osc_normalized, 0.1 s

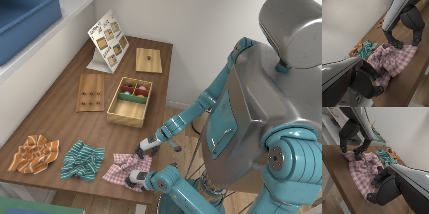R 368 -10 26, 0 0 -100, 96 27 0, 25, tips 15 27 124, 21 66 125, 4 67 125. L 384 136 25, 0 -1 -100, -95 31 0, 25, tips 15 -27 124, 21 -66 125, 4 -67 125. Base. Camera 377 501 853, -4 -72 -70, -99 -8 14

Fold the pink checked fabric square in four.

[-0.001, -0.002, -0.013, 0.000, 0.000, 0.000, 0.47, 0.000, 0.000, 0.000, 0.000, 0.000, 0.000, 0.000, 0.000, 0.000, -0.001, 0.000, -0.011, 0.000, 0.000, 0.000, 0.48, 0.000, 0.000, 0.000, 0.000, 0.000, 0.000, 0.000, 0.000, 0.000, 0.000, 0.000, 0.000]
